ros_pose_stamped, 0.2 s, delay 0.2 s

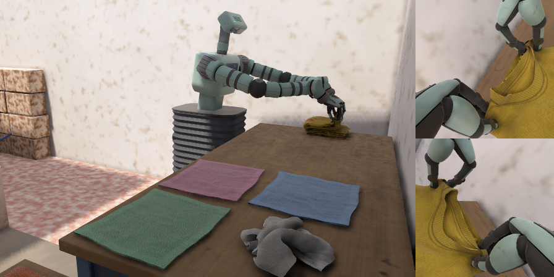R 708 -49 892, 12 5 -99, 93 34 13, 4, tips 13 29 105, 18 46 106, 3 46 106. L 709 90 894, 12 -5 -99, -93 33 -13, 4, tips 12 -29 105, 18 -45 106, 3 -46 106. Base. Camera 870 -1832 1214, -43 87 -25, 90 44 1
right_pose: {position: {x: 0.7082, y: -0.0489, z: 0.8925}, orientation: {x: 0.573, y: 0.817, z: 0.055, w: 0.036}}
right_gripper: {position: 0.0038}
right_thumb: {thumb_x: 0.0130, thumb_y: 0.0295, thumb_z: 0.1051}
right_index: {index_x: 0.0182, index_y: 0.0462, index_z: 0.1060}
right_middle: {middle_x: 0.0032, middle_y: 0.0456, middle_z: 0.1057}
left_pose: {position: {x: 0.7094, y: 0.0899, z: 0.8941}, orientation: {x: -0.575, y: 0.815, z: -0.054, w: 0.036}}
left_gripper: {position: 0.0041}
left_thumb: {thumb_x: 0.0125, thumb_y: -0.0288, thumb_z: 0.1045}
left_index: {index_x: 0.0175, index_y: -0.0451, index_z: 0.1059}
left_middle: {middle_x: 0.0031, middle_y: -0.0461, middle_z: 0.1057}
base: {forward: 0.0000, left: 0.0000, turn_left: 0.000}

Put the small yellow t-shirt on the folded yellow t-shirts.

right_pose: {position: {x: 0.7259, y: -0.0486, z: 0.8754}, orientation: {x: 0.578, y: 0.813, z: 0.065, w: 0.044}}
right_gripper: {position: 0.0000}
right_thumb: {thumb_x: 0.0130, thumb_y: 0.0333, thumb_z: 0.1042}
right_index: {index_x: 0.0180, index_y: 0.0442, index_z: 0.1054}
right_middle: {middle_x: 0.0034, middle_y: 0.0448, middle_z: 0.1055}
left_pose: {position: {x: 0.7270, y: 0.0901, z: 0.8761}, orientation: {x: -0.581, y: 0.810, z: -0.063, w: 0.045}}
left_gripper: {position: 0.0009}
left_thumb: {thumb_x: 0.0125, thumb_y: -0.0306, thumb_z: 0.1044}
left_index: {index_x: 0.0174, index_y: -0.0435, index_z: 0.1054}
left_middle: {middle_x: 0.0033, middle_y: -0.0451, middle_z: 0.1046}
base: {forward: -0.0001, left: 0.0001, turn_left: 0.000}
